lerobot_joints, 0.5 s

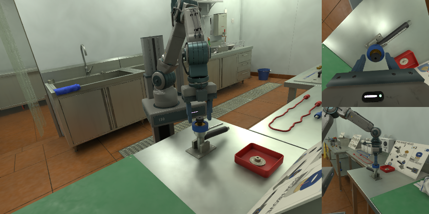R joints -33 28 -45 103 22 58 170, 547 -9 918, 1 -1 -100, 17 98 -1, 59. Torso joints 419. Base. Camera 1093 -266 1205, -91 20 -36, 26 96 -11
{"j1.pos": -33.1, "j2.pos": 27.6, "j3.pos": -44.5, "j4.pos": 102.9, "j5.pos": 22.1, "j6.pos": 58.2, "j7.pos": 170.1, "grip.pos": 53, "t1.pos": 418.6, "forward.pos": 0.0, "left.pos": 0.0, "turn_left.pos": 0.0}

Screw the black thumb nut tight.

{"j1.pos": -36.4, "j2.pos": 25.9, "j3.pos": -48.8, "j4.pos": 100.5, "j5.pos": 20.7, "j6.pos": 63.1, "j7.pos": 165.4, "grip.pos": 91, "t1.pos": 418.5, "forward.pos": 0.2, "left.pos": 0.0, "turn_left.pos": 0.0}
